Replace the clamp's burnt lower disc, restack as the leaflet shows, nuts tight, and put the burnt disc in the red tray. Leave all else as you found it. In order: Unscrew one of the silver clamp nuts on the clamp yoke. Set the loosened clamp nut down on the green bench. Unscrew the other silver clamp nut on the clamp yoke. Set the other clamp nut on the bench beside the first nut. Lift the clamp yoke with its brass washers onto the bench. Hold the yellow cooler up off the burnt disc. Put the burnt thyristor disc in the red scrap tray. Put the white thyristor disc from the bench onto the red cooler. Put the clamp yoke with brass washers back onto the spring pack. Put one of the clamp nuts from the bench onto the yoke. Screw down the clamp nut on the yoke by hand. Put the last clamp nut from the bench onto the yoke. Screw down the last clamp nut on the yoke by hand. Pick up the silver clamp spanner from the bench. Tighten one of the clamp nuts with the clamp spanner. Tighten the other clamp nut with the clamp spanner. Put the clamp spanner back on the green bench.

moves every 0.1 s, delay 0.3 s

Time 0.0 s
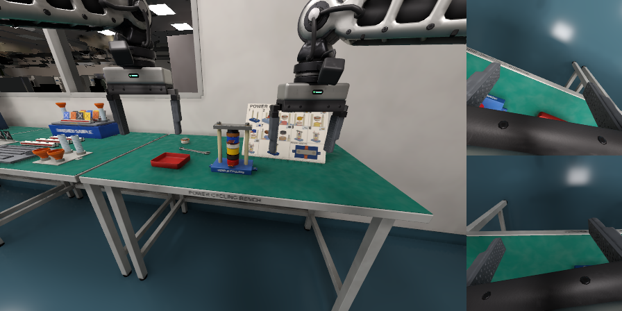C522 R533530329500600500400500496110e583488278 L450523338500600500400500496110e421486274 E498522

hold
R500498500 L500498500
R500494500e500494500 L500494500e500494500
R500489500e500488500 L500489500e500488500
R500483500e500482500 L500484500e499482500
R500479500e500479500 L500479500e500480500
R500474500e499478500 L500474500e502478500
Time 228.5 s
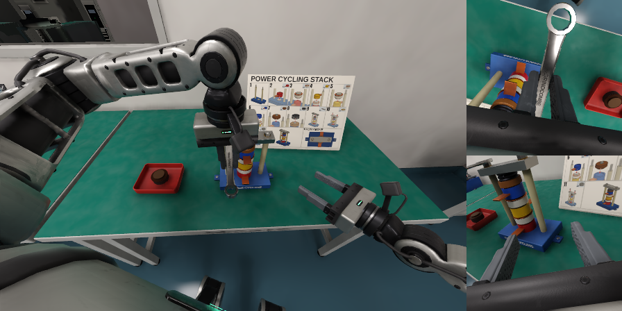C546 R549591313439517578579500561068e623552219 L493571310503600500400503500017e421530319 E517546

L469501506500518504500
L469501508500518504500
L469501510501517504500
L472501511501515504500
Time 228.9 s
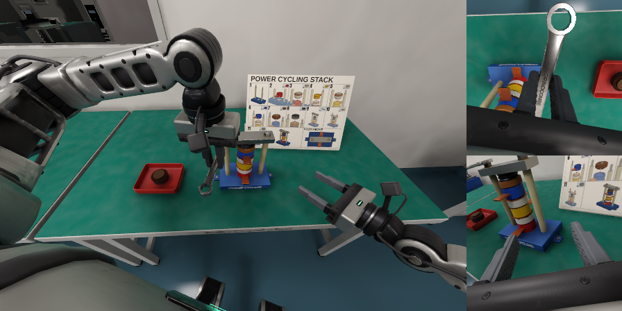C546 R549591313439517578579500561068e622552219 L485571311504600500404504528017e412531316 E517546

L475501511501512505500
L478501510501509505500
L480501510501506504500
L482502508502503504500
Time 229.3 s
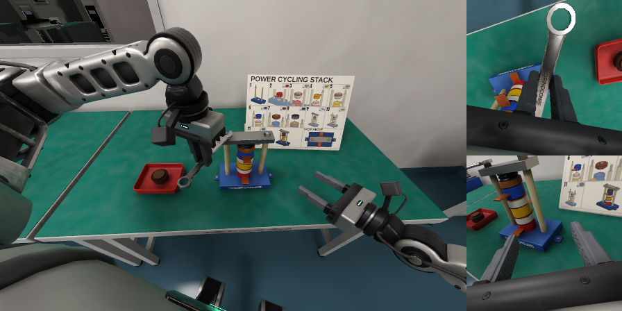C546 R549591313439517578579500561068e622552219 L479571313504600499413504550017e405532313 E517546

L485502507
hold
hold
L492501503501497505500
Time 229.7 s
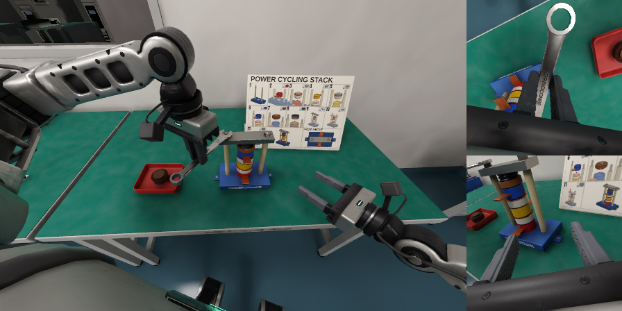C546 R549591313439517578579500561068e622552219 L477571315504600499417504556017e404532312 E517546

L497501500501495505500
L501501497501494504500e509495506
L503501495500494502500
L502501495
L500500494
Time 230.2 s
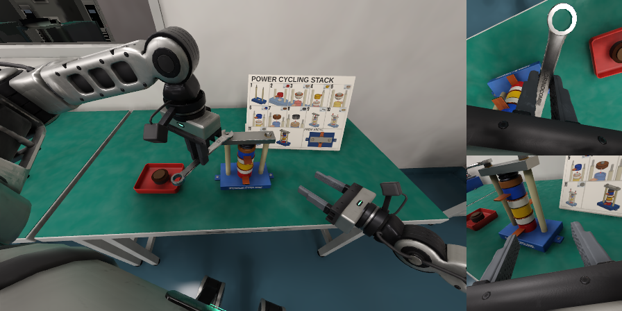C546 R549591313439517578579500561068e623552219 L478571314501600501415500553017e407531313 E517546

L497500490500499500500
L496499486
L496498484
L496496484500499500500
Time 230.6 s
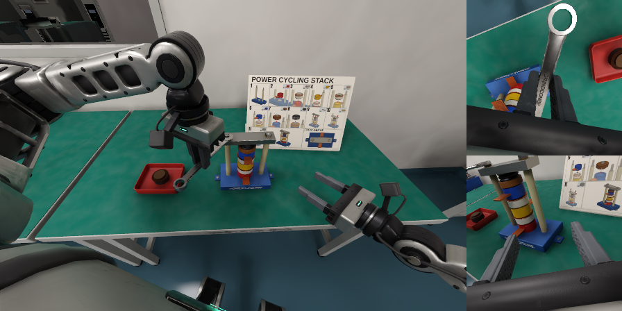C546 R549591313440517578579500561068e623552219 L478572310500600500413500550017e408531313 E517546

L501491488500499500500
L507485493500497500500
L520485502500488500500
L531487509500479500500e533487515
